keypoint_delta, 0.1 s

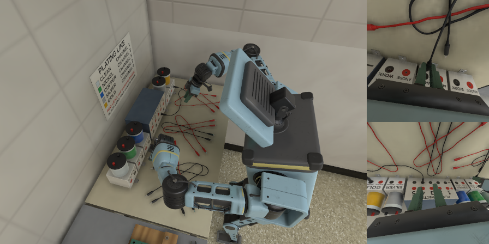R 23 889 924, -42 91 -3, 7 0 -100, 26. L -171 1059 625, -42 90 11, -25 0 -97, 10. Base. Camera 1109, 1 77 64, 100 -1 0

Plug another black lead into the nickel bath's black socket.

R500500500 L484498503502500511497500491 B500500500
